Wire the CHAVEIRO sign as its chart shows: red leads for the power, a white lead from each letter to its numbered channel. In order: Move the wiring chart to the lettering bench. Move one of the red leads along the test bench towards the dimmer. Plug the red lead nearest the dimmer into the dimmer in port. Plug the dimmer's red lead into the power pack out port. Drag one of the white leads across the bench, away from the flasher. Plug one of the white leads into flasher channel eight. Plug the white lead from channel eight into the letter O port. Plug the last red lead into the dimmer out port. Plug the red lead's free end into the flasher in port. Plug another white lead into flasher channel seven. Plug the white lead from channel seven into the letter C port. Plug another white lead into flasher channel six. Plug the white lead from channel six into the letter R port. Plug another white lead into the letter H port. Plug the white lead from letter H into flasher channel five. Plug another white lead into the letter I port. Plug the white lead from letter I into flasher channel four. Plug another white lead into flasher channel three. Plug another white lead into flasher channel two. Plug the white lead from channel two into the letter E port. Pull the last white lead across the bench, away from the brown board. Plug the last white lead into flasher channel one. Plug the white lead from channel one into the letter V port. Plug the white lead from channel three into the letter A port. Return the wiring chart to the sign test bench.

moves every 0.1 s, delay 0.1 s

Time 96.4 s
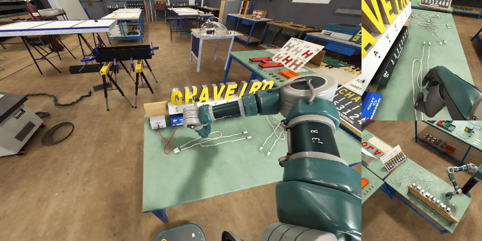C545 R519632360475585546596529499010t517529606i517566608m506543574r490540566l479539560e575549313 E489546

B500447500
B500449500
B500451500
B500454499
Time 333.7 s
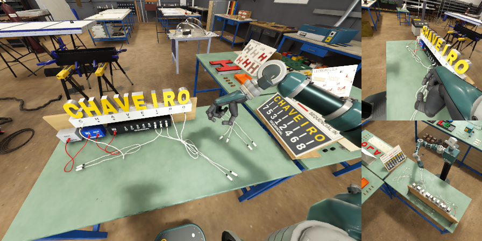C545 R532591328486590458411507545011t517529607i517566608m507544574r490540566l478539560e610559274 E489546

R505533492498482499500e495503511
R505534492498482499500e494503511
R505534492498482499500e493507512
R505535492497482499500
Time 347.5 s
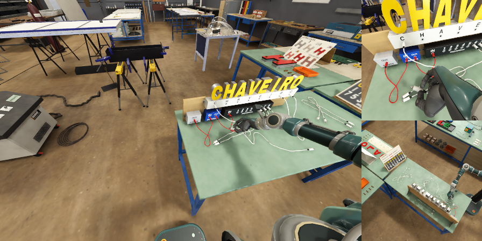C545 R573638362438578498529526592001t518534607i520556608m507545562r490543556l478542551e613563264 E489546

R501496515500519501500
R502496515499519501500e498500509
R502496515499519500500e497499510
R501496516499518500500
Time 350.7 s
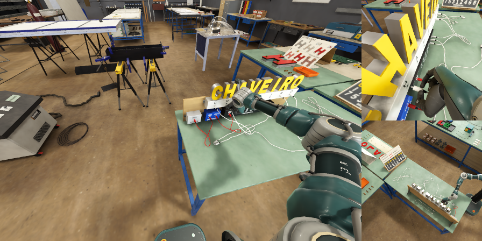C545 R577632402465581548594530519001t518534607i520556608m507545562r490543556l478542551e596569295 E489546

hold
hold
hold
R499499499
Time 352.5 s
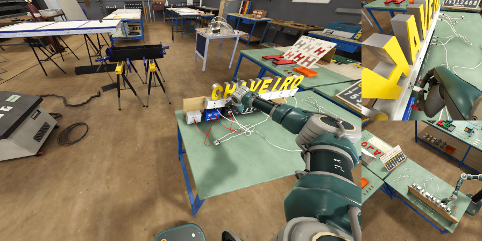C545 R576632405465581548594530518001t517534607i519556608m507545562r490543556l478542551e593570298 E489546

R497497501t504522486i504480486m500500501
R498498503499501500500t504522485
R498498504t504523485i505479485r500500499
R497498505m500500499
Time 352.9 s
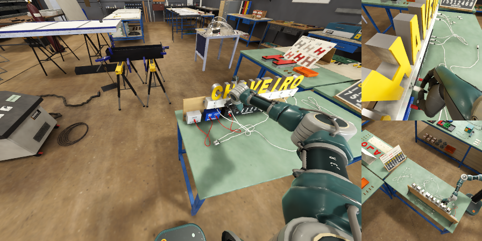C545 R575631406467583545594530514001t517534607i519556609m507545563r490543557l478542551e591570301 E489546

hold
hold
R497498504
R497498506
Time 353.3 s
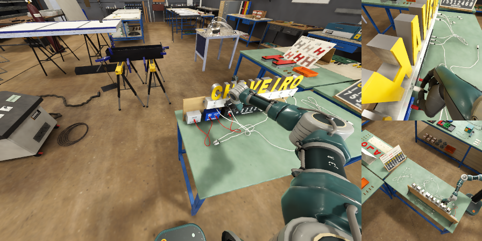C545 R576631406467583545594530514001t517534607i518556609m507545563r490543556l478542551e590570302 E489546

R496498507
R496498507
R496498507i505478483
R496497507
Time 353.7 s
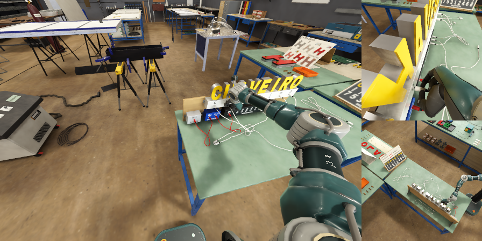C545 R575632408467583544594530514000t515536606i518556610m507545563r490543556l478542551e589570303 E489546

R497497506
hold
hold
R497497503
R498498501
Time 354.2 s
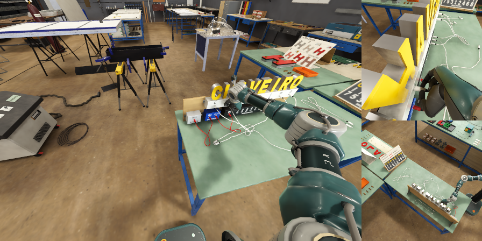C545 R575632409467583544594530514000t515536606i518556610m507545563r490543556l478542551e588570304 E489546

R498498499
R498498498t505516491i504482487
R498498498t501506497i501493496
R498498498t499500500i500501500
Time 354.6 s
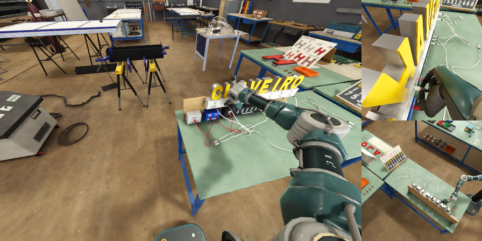C545 R575632407467583545594530514000t516536606i518556610m507545563r490543556l478542551e589570302 E489546

Rt499499500
Rt500498500i500502500
Rt500497500i500502500
Rt500494500i499507499m500500502r500499501l500499501
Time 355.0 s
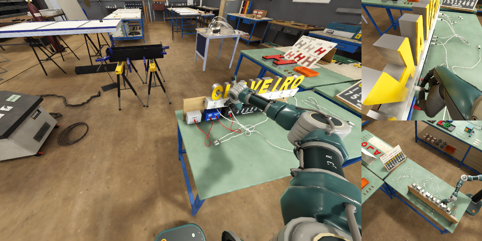C545 R575632407467583545594530514002t516534606i518558610m507545563r490543556l478542551e589570302 E489546

Rt501494501i499509498m500499506r500497503l500498504
Rt501497500i499507498m500498507r500498506l500499503
R500499498i500502499m499499507r500499504l501499506
Rt501500500i500499500m499500506r500500503
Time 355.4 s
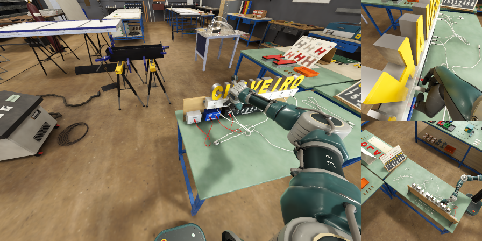C545 R575631407467583545594530514011t517529606i517567608m507543569r490540560l478540554e590570301 E489546

Rr500500502l501499504
R499499498i500499500r500500502l500500502
Rm500500501r500500502
R500497497r500500502l500500501
R501490492r500500502
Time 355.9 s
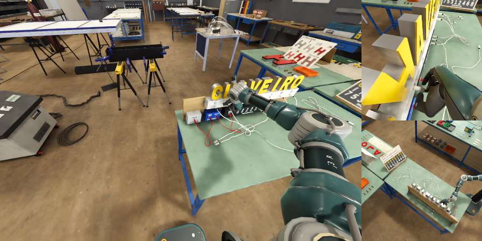C545 R575631407467583545594530514011t517529606i517566608m506543573r490540563l478539559e590570301 E489546

R502483487r500500502
R503479484
R502481484
R500488489
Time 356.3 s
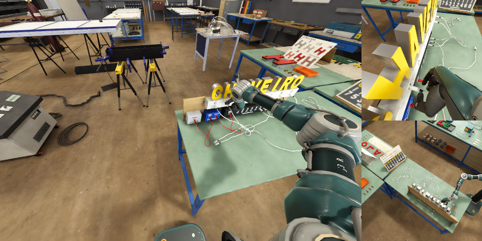C545 R576626403467583545594530514010t517529606i517566608m506543574r490540566l478539560e594568297 E489546

hold
hold
hold
hold
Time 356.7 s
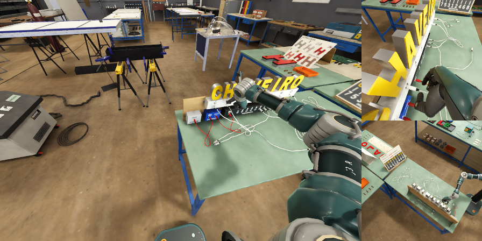C545 R576623401467583545594530514010t517529606i517566608m506543574r490540566l478539560e596567296 E489546

hold
hold
R500498499
hold
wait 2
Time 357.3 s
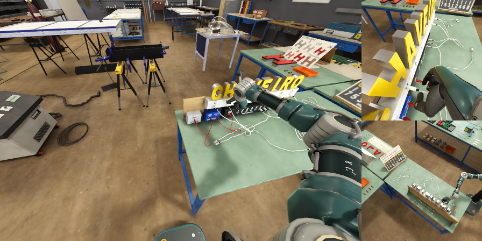C545 R577623401467583545594530514010t517529606i517566608m506543574r490540566l478539560e596567296 E489546

R501495485e508495492
R503491472e517491482
R505492463
R503497461
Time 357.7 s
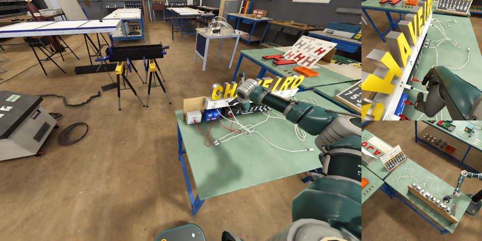C545 R578620393467583545594530514010t517529606i518566608m506543574r490540566l478539560e600564291 E489546

R502499461
R502499463499500500500
R503497467
R503497473
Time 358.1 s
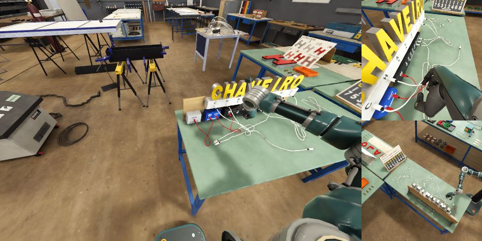C545 R579620378467583545594530514010t517529606i517566608m506543574r490540566l478539560e607563279 E489546

R501498484
R500499494
R499499499
hold
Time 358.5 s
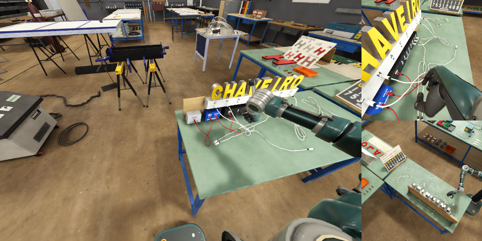C545 R579619372467583545594530514010t517529606i518566608m506543574r490540566l478539560e610562274 E489546

hold
hold
B500499500
B500496500
B500491500
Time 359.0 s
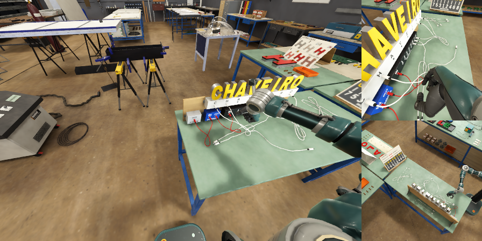C545 R579619372467583545594530514010t517529606i517566608m506543574r490540566l478539560e610562273 E489546

B500485500
B500480500
B500476500
B500473501
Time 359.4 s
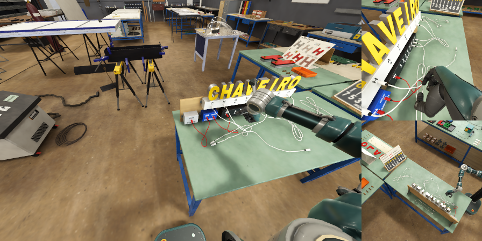C545 R580619372467583545594530514010t517529606i517566608m506543574r490540566l478539560e609562273 E489546

B500469501
B500465501
B499462500
B499459500
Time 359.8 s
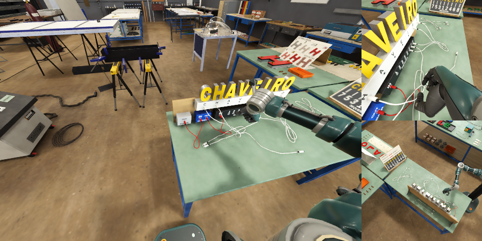C545 R580619372467583545594530514010t517529606i518566608m506543574r490540566l478539560e609562273 E489546

B500457500
B500455501
B500453501
B500452501
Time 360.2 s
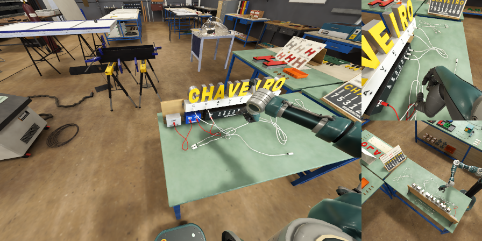C545 R580619372467583545594530514010t517529606i517566608m506543574r490540566l478539560e608562273 E489546

B500451500
B500451501
B500451501
B500452501
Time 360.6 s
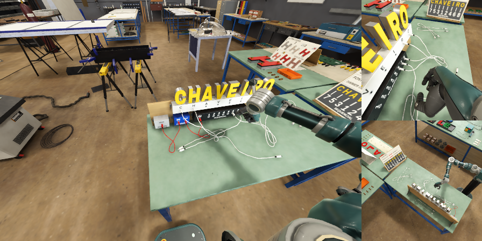C545 R579619372467583545594530514010t517529606i517566608m506543574r490540566l478539560e608562273 E489546

B499454500
B499456500
B500458501
B500460501
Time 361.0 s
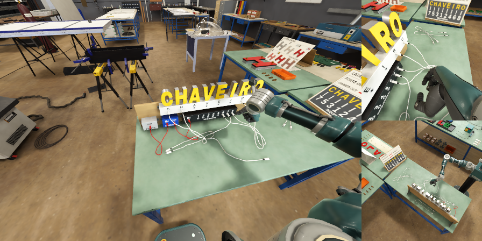C545 R579619372467583545594530514010t517529606i518566608m506543574r490540566l478539560e608562273 E489546

B500463501
B500467500
B500470500
B499474500
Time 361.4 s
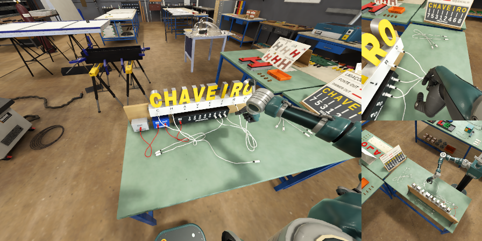C545 R579619372467583545594530514010t517529606i517566608m506543574r490540566l478539560e608562273 E489546

B499479501
B500484500
B500488500
B500493500
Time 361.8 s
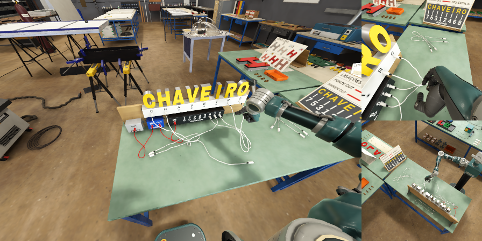C545 R579619372467583545594530514010t517529606i517566608m506543574r490540566l478539560e609562274 E489546

hold
hold
hold
hold
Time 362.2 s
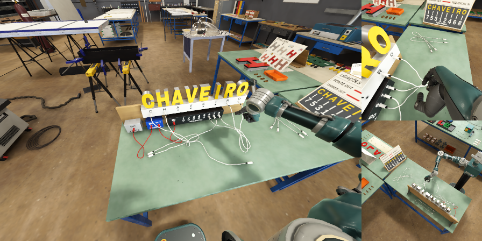C545 R579619372467583545594530514010t517529606i517566608m506543574r490540566l478539560e610562274 E489546

R500501498499499500500
R499502498498497499500
R497504497497496497500
R496506495496494496500
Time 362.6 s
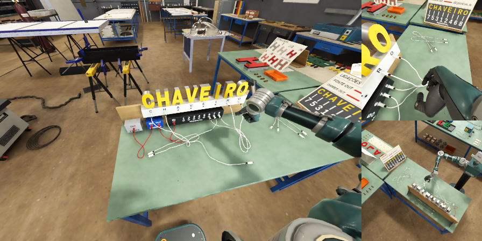C545 R579620372467584542594529516010t517529606i517566608m506543574r490540566l478539560e610562274 E489546

R495508494495492496500
R495509493494490496500
R494511492492488495500
R494513491491486494500
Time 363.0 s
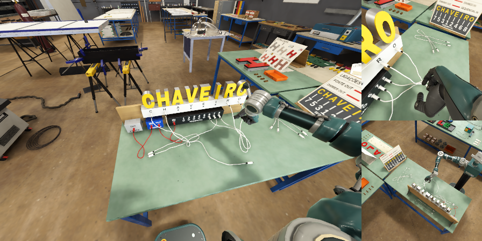C545 R578624369467589530593525526010t517529606i517566608m506543574r490540566l478539560e610562275 E489546

R494514489490485493500
R494514488489483493500
R493515487488481493500
R493516486487480493500
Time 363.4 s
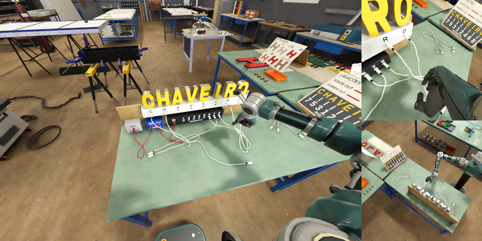C545 R575631364471596508587523544010t517529606i517566608m506543574r490540566l478539560e609563277 E489546

R494517484486478493500e496499508
R495517483485476493500
R495516482485474493500
R496517480484473493500
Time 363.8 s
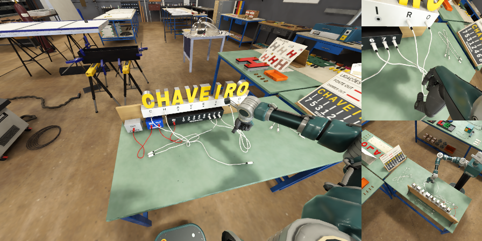C545 R573638357483596478571527566010t517529606i517566608m506543574r490540566l478539560e607563280 E489546

R497516480483472494500
R497514480483471494500e494499510
R498513479482469495500
R500512479481468496500
